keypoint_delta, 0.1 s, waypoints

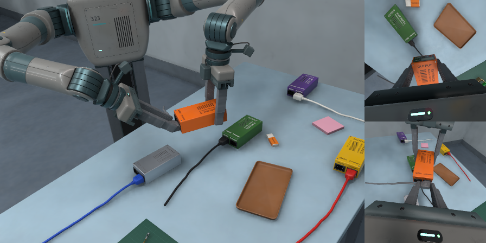R -82 549 799, 72 66 21, 27 1 -96, 35. L 48 561 850, -9 100 -3, 29 0 -96, 70. Base. Camera 748, -5 56 82, 100 8 0

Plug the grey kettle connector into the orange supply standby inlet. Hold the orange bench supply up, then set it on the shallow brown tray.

R511500490496497505500495527 L492501499498500509505500490 B501500500
